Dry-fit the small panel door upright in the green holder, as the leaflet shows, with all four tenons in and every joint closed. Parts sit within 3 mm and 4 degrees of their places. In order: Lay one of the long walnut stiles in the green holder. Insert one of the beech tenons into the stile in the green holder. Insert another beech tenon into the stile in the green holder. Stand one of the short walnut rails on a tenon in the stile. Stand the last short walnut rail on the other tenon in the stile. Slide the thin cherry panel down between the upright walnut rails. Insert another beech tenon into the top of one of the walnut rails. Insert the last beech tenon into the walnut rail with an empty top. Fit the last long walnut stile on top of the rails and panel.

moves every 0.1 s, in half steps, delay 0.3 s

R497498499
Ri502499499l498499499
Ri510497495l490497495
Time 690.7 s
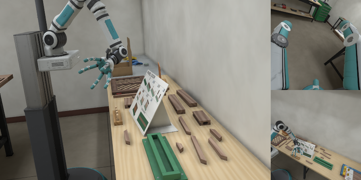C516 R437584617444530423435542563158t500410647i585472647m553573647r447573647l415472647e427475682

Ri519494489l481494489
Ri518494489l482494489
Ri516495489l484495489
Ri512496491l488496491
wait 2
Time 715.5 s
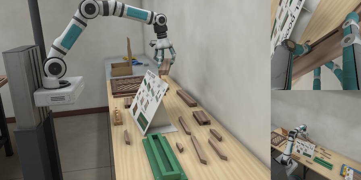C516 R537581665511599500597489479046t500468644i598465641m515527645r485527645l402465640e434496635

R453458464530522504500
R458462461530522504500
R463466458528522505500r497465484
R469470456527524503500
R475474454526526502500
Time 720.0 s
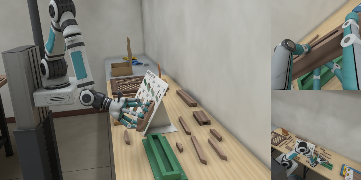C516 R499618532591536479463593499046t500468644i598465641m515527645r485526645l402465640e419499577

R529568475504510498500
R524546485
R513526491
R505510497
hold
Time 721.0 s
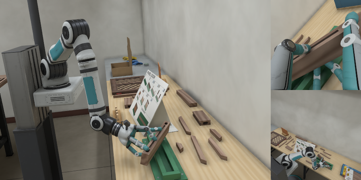C516 R506643521587537468465593511046t500468644i598465641m515527645r485527645l402465641e434522562

R497496504502500499500
hold
R497496504
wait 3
R498500501
R498504501
R496510502502498499500
R496512500
R496516500503500501500
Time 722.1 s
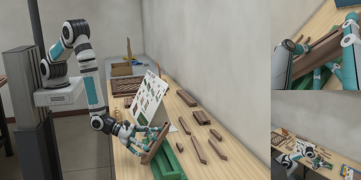C516 R506644521587537468465593511046t500468644i598465641m515527645r485527645l402465641e434522562

R496516500
R496512502502500499500
R498506501
R498504501
hold
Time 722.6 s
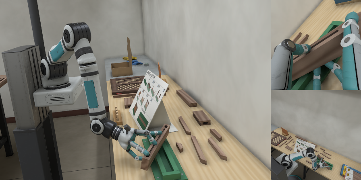C516 R506648521587538469465593513046t500468644i598465641m515527645r485527645l402465641e435526560

R496498502
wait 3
R498500501500500500500t500521490i501502500m499481493r502481493l499502500
Rt500501500i501500500m500499500r500499500l499500500
Rt500499500m501500500r499500500
Ri499501500m501500500r499500500
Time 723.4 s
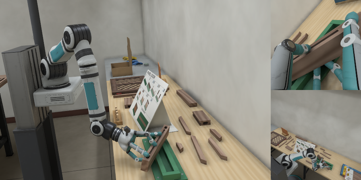C516 R506649521588537469465593512046t500468644i597465641m515527645r485527645l402464641e435527559

Rt500500499i499501501m501500500r498500500
Rt500500499m502500500r498500500
Rt500496500i503501499m505504500r495504500l497501498
Rt500492501i506502497m509506500r492506500l490500493
Rt500491502i513500491m510506501r490506501l490501493
R500496500t500495502i509500494m509504501r491504501l487499490
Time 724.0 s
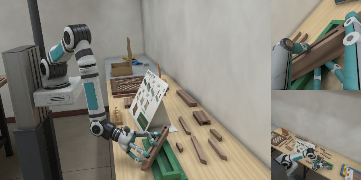C516 R506649521588537469465593513052t500465644i598464641m516529645r484529646l402464641e435527559

Rt500500501i507499494m503501501r496501501l493499494
Ri505499495m499499501
Ri504499496m498499500r497500501
Ri502499498l496499496
R497498504i502499498
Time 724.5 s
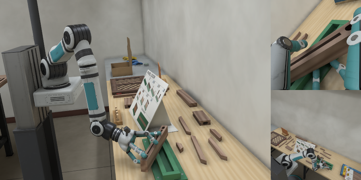C516 R506649521587537469465593513071t500457647i608465634m527535646r476535646l394466636e435527559

R495498503
R488496507i503499497r497499500
R480494509r499499500
R474488510r501499500
R468480513r502500500
R469470515498496501500r502500500
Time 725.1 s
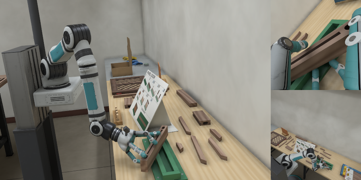C516 R504649521587537469465593513069t500458647i606465635m525534646r473534647l395466636e434526559

R474462519496492500500
R481462524494484501500
R489466529492476502500
R494470531489472501500
R497474531488468502500
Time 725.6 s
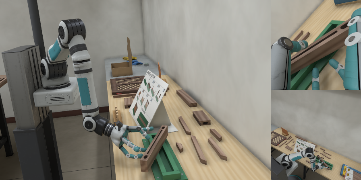C516 R497642526588537472464593509069t500458647i606465636m525534646r475534647l395466636e428519561

R499478530486466503500
R499482528484466504500
R498484526482466505500
R497484524481466503500
R496486523483468502500
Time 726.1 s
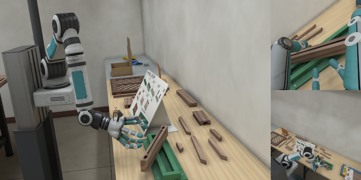C516 R496635534592538493462592488068t500458647i606465636m525534646r475534647l395466636e423513562

R497486520481468503500
R496486518481468503500
R497488515481468503500
R497490515480468504500
R496490514480468504500
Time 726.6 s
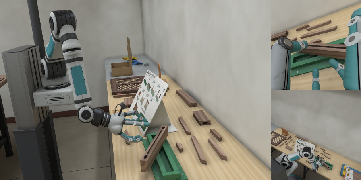C516 R496632541590542514466585461068t500458647i606465636m525534646r475534647l395466636e420510563

R497488511481468503500
R497490511480470504500
R498490508479470503500
R498492505479470503500
R499492503479470503500
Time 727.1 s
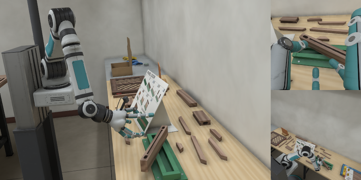C516 R495630544581550532479575437068t500458647i606465636m525534646r475534647l395466636e420508565

R497492504480470504500
R499492503480470504500
R501492502479470503500
R502492499477470504500
R501494497477470504500
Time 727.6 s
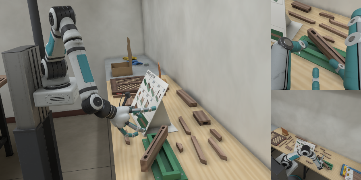C516 R494628546570559541495561421068t500458647i606465636m525534646r475534647l395466636e420507567

R501494497480470504500
R502494495480470504500
R502494492480470504500
R504494491479468503500
R506494490479468503500
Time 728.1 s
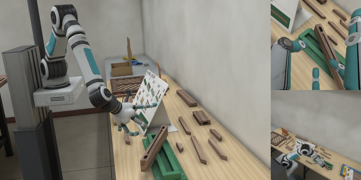C516 R495627545553571546520542412068t500458647i606465636m525534646r475534647l395466636e422506570

R506494490480470504500
R506496490478470505500
R507496487478470505500
R509496484478470505500
R509498484479470507500
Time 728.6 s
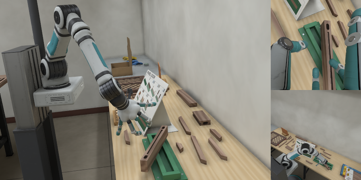C516 R496627542537582544545526414068t500458647i606465636m525534646r475534647l395466636e426506572

R511498483479470507500
R513498482478470505500
R512498480478472505500
R513498479479472507500
R515500478479472507500
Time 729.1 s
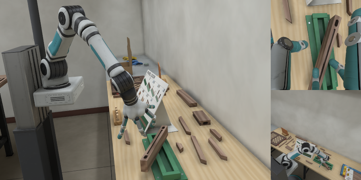C516 R498627536521591535567513427068t500458647i606465636m525534646r475534647l395466636e430508574

R517502477476470506500
R516502475476472506500
R520502473476472506500
R520506473478474505500
R518506474480476504500
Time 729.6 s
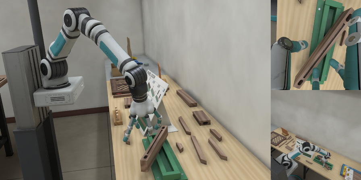C516 R503628529507598519584504446068t500458647i606465636m525534646r475534647l395466636e435511575

R514504481484482504500
R509504488488488502500
R503500494
R499498498497498499500
hold
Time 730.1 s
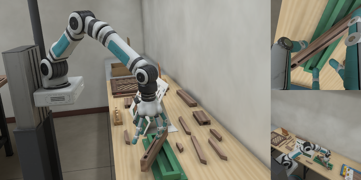C516 R507630522500600502594501465068t500458647i606465636m525534646r475534647l395466636e440514576

R499498503500500500500
hold
hold
R498502505t500503500i507498493m498498500r503497500l492497493
R500508512t500505500m497496500r503496500
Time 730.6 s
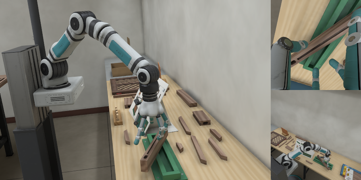C516 R508630522500600500594500466068t500458647i606465636m525534646r475534647l395466636e440514576

R504518520r503496500
R508526527t500505500m497496500r503496500
R508534532500498500500t500505500m497496500r503496500
R508536532t500505500m497496500r503496500
R506532527t500505500m497496500r503496500
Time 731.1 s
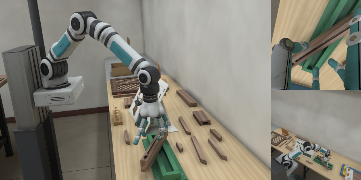C516 R509633525500600500594500466059t500463646i608465634m522531646r478531647l388463630e442515577

R505528518t500505500m497496500r503496500
R501524511t500505500m497496500r503496500
R500518504t500505500m497496500r503496500
R498508501t500505500m497496500r503495500
R498504501t500505500m497496500r503495500
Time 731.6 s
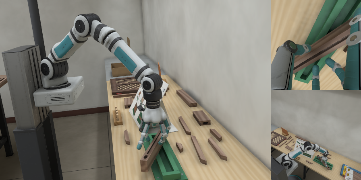C516 R511642531500600500594500467045t500470646i608465633m518525646r482525647l387463629e445518578

Rt500505500m497496500r503495500
Rt500505500m497496500r504495500
R498498501t500499500m497496500r504495500
Rm497496500r501499499
Rt500510495i504499496m496494496r505492495l501500500
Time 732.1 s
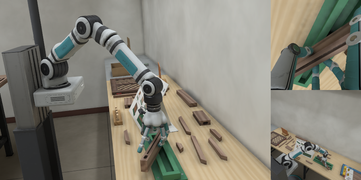C516 R511645531500600500594500467031t500477647i608465633m514520647r486519647l387463629e446519578

Rt500527484i502499498m489483488r513481486l503501503
Rt500539472i499500501m482474478r519472477l505502505
Rt500539468i496501503m482472476r519470474l506502505
Ri495502504m485471477r516469475l506502505
R498492501i495502504m487471477r513469475l506502505
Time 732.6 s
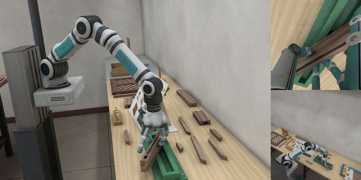C516 R511645531500600500594500467024t500479646i608465634m510517645r490517646l389464631e446519578

R498488501500498500500i494502504m488470477r513468475l506502505
R501486502499494498500r512468475l506502504
R504486503500488496500
R504488503502482495500i496501502m489470477r511467475
R504488503501478493500i495501503m490470478r511467476l504502503
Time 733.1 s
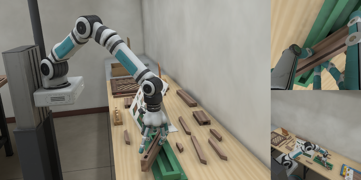C516 R511644531500600500595500468022t500480646i600467640m507517645r493517645l398467638e445518578

R505490502502474492500i495502503l506502503
R508492502501470490500
R508494502500470491500m491469478r510467476l502501501
R506494503500472491500i498501501m492469478r509467476l503501502
R505494502500476491500m492469479l504501502
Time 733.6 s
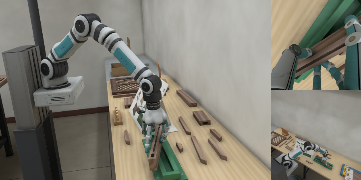C516 R513642531506600502599494488022t500480646i594469643m507517644r493517645l405469643e444517578

R503494501499482494500r508467477l503501501
R501494502500488496500
R501496502501494497500i499500500m493469479r507467477l501500500
hold
R498496501i498500500m494469479r507466477
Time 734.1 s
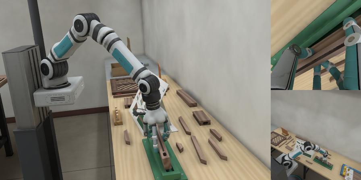C516 R516641532512599503599487509022t500480646i592470644m508517645r492517645l410471645e443516578

hold
Ri499500501m495469480r506466478
R498498501
R498504501498500501500m496469480r505466478
R498506501496500502500
R499506503
R496506502m497469480r503466478
